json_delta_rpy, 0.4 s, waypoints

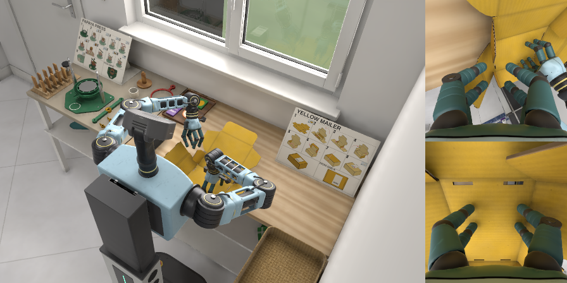R 411 -45 17, 0 0 -100, -100 2 0, 69, tips 19 -43 131, 19 42 131, -19 42 131, -19 -43 131. L 505 139 127, -40 -32 -86, -10 -92 39, 30, tips 18 23 131, 19 -23 131, -19 -23 131, -19 23 131. Base. Camera -531 -607 1492, 59 36 -72, 55 -84 3

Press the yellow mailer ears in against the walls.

{"right": {"position": {"x": -0.6, "y": -2.0, "z": -6.6}, "grip": 0.63, "thumb": {"thumb_x": 0.0, "thumb_y": -0.1, "thumb_z": -0.2}, "index": {"index_x": 0.0, "index_y": 1.9, "index_z": 1.2}, "middle": {"middle_x": 0.0, "middle_y": -3.6, "middle_z": 0.4}, "ring": {"ring_x": 0.0, "ring_y": 1.8, "ring_z": 0.8}}, "left": {"position": {"x": 18.8, "y": -25.9, "z": -69.9}, "rotation": {"roll": 8.6, "pitch": 1.3, "yaw": -3.1}, "thumb": {"thumb_x": 0.0, "thumb_y": 0.2, "thumb_z": 0.2}, "index": {"index_x": 0.0, "index_y": 0.4, "index_z": 0.1}, "middle": {"middle_x": 0.0, "middle_y": -0.3, "middle_z": 0.1}, "ring": {"ring_x": 0.0, "ring_y": 0.6, "ring_z": 0.2}}, "base": {"forward": -0.1, "left": 0.0, "turn_left": 0.0}}
